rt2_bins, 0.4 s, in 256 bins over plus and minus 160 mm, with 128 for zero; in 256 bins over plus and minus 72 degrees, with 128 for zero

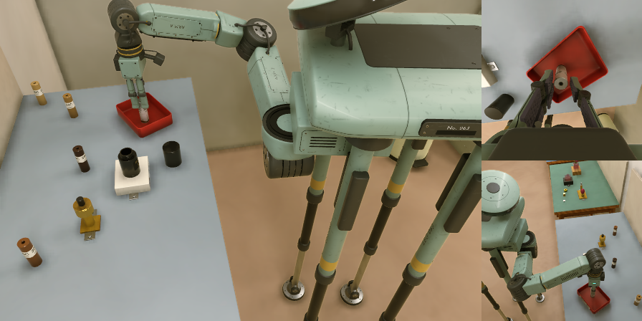R 637 -226 86, 0 0 -100, 5 -100 0, 30. Base. Camera 318 709 767, 2 -71 -70, -100 -3 0

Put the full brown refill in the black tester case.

0 128 128 130 128 128 128 170 128 128 128
